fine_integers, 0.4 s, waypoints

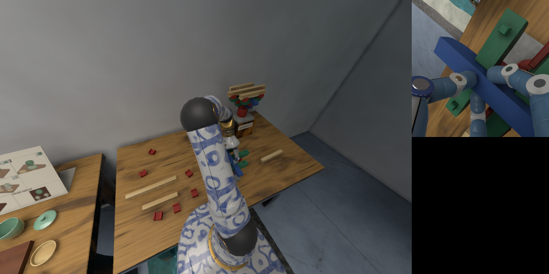R 335 -183 205, -51 0 -86, 86 1 -51, 18, tips 0 -14 144, 17 7 146, -18 7 146. Base. Head -24 45. Camera 15 117 802, 65 -29 -70, -41 -91 0
33495,-18304,20527,-19130,-19278,5260,1823,0,-1352,14380,1737,695,14554,-1787,678,14574,0,0,0,-4216,7817

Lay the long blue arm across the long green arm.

33710,-18284,20514,-19132,-19282,5260,348,0,-1247,14337,649,404,14084,-703,472,14160,-1,-2,0,-4221,7821
